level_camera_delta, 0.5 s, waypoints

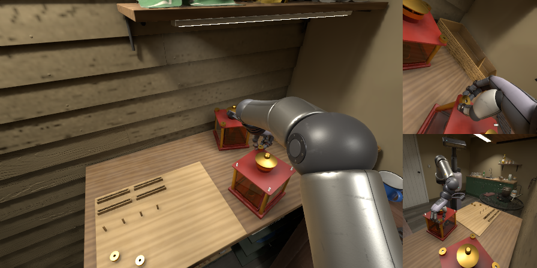R 213 438 491, 0 100 -1, 90 1 44, 15, tips 14 25 104, 20 52 104, 5 54 105, -8 36 47. Base. Camera 593, 0 61 79, 100 0 0

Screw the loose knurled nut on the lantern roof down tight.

R500497500500472500510t498494500i500506500m500506500r500500500 B500500499
